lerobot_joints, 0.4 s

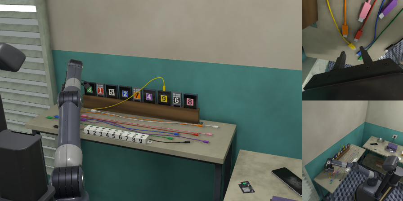R joints -26 62 12 18 105 84, 606 344 903, -13 27 -95, -80 -60 -6, 46. Torso joints 305. Base. Camera -868 -686 1639, 87 32 -38, 34 -94 -2
{"j1.pos": -26.3, "j2.pos": 62.2, "j3.pos": 12.4, "j4.pos": 18.0, "j5.pos": 104.5, "j6.pos": 83.5, "grip.pos": 42, "t1.pos": 305.3, "forward.pos": 0.0, "left.pos": 0.0, "turn_left.pos": 0.0}

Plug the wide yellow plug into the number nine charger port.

{"j1.pos": -21.3, "j2.pos": 64.3, "j3.pos": 10.7, "j4.pos": 32.1, "j5.pos": 106.2, "j6.pos": 90.4, "grip.pos": 42, "t1.pos": 305.3, "forward.pos": 0.1, "left.pos": 0.1, "turn_left.pos": 0.0}
